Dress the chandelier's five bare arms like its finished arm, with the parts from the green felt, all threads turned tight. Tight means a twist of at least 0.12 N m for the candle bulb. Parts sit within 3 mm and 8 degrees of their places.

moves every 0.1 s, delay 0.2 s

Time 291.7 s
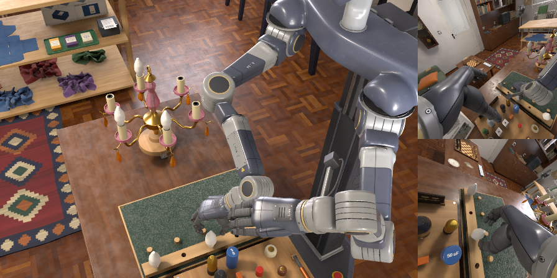C546 R501780426500600500402500521046t514516624i524577625m506577625r490540566l478539559e505704492 L526698382487591540599516495096t515512623i521394624m504394625r487393622l472396602e592720383

R500526501t501503500i500498500m500498500
R500525502t501511500i500490500m500489500
R501518501t500512500i500489500m500488500e507508497
R501509501t500503500i500499500m500499500
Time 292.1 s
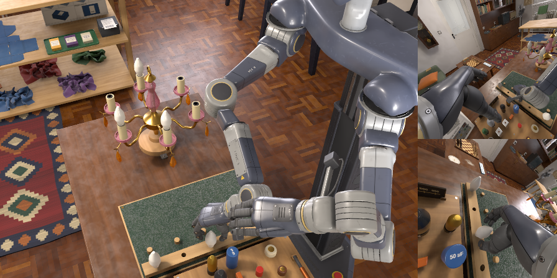C546 R501789426500600500402500521043t515517624i524576625m506576625r490540566l478539559e507709491 L526698382487591540599516495096t515512623i521394624m504394625r487393622l472396602e592720383

Rt500506499i500499500m500498499r500501499l501500499
Rt501511497i499496499m500495498r500500497l501500497
Rt501509498i499496499m500495498
Rt500509498i499495499m500494498r500500497l501500497
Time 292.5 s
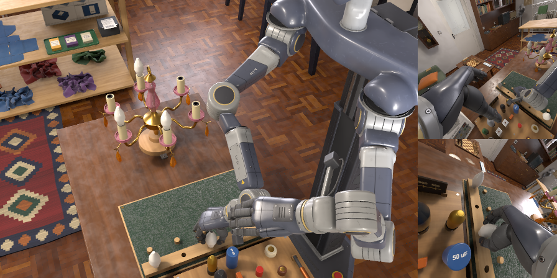C546 R501793426500600500402500521030t515525624i524570625m506570625r490540565l479539559e509711491 L526698382487591540598516495096t515512623i521394624m504394625r487393622l472396602e592720383

Rr500500497l501501497
Rr500500497
Rr500500497l500500498
R500499502r500501497l500500498
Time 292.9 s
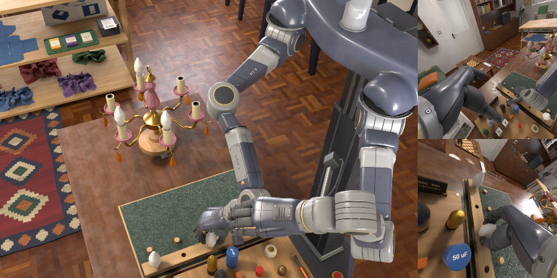C546 R501793426500600500402500521028t515526624i523568625m506569625r490540561l479540555e509711491 L526698382487591540599516495096t515512623i521394624m504394625r487393622l472396602e592720383

hold
R500499502
Rr500501498l500501499
hold
